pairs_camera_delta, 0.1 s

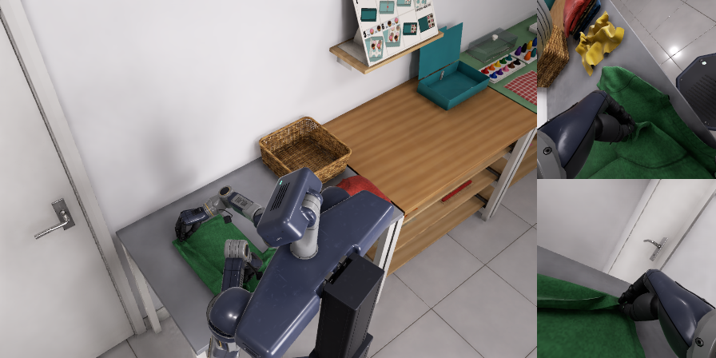R -329 226 1928, -45 82 36, -79 -17 -58, 0, tips 14 40 125, 22 51 126, 3 49 126, -12 47 122, -28 49 109. L -78 354 1799, -30 73 61, -68 28 -67, 0, tips 15 -41 125, 22 -48 125, 5 -51 127, -13 -47 122, -28 -49 110. Base. Camera 2389, 0 -69 -73

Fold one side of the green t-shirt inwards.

R: position x=+0 y=+0 z=+0 rotation rx=+0.1 ry=+0.0 rz=-0.1 thumb thumb_x=+4 thumb_y=+25 thumb_z=-11 index index_x=-3 index_y=-13 index_z=-5 middle middle_x=+2 middle_y=-8 middle_z=-5 ring ring_x=+0 ring_y=+1 ring_z=+0 little little_x=+0 little_y=+1 little_z=+0 | L: position x=+3 y=+0 z=+2 rotation rx=+0.1 ry=+0.3 rz=-0.3 thumb thumb_x=+3 thumb_y=-23 thumb_z=-10 index index_x=-2 index_y=+10 index_z=-4 middle middle_x=+0 middle_y=+10 middle_z=-5 ring ring_x=+0 ring_y=+0 ring_z=+0 little little_x=+0 little_y=+0 little_z=+0 | base forward=+0 left=+0 turn_left=+0.0
